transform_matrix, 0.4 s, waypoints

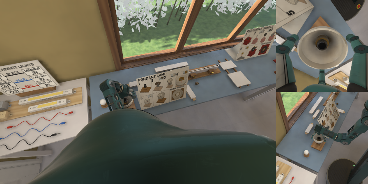R 443 -12 968, 0 0 -100, -22 98 0, 143, tips 0 -79 153, 70 40 152, -68 39 153. Base. Camera 91 -18 1710, 45 -13 -89, -28 -96 0
matrix: -0.976 -0.217 0.004 0.443 -0.217 0.976 -0.001 -0.012 -0.003 -0.002 -1.000 0.968; gripper: 0.143; thumb: 0.000 -0.079 0.153; index: 0.070 0.040 0.152; middle: -0.068 0.039 0.153
base: 0.000 0.000 0.000

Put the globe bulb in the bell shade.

matrix: -0.976 -0.216 0.000 0.443 -0.216 0.976 -0.004 -0.012 0.001 -0.004 -1.000 0.983; gripper: 0.142; index: 0.067 0.039 0.152; middle: -0.069 0.040 0.153
